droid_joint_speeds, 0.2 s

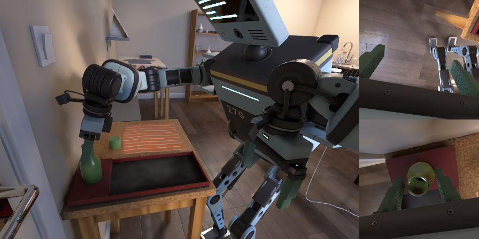R joints 116 9 -72 65 62 -96 66, 670 -66 121, 29 -7 -95, -26 -97 -1, 52. L joints 133 66 -81 134 107 -100 54, 361 270 170, 0 0 -100, -28 -96 0, 110. Torso joints 343. Base. Camera 679 437 440, -47 -77 -42, -86 50 6

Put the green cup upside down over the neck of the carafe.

[0.03, 0.00, 0.02, 0.03, 0.02, -0.05, 0.02, 0.53, 0.00, 0.00, 0.00, 0.00, 0.00, 0.00, 0.00, 0.00, 0.000, 0.000, 0.000, 0.00]
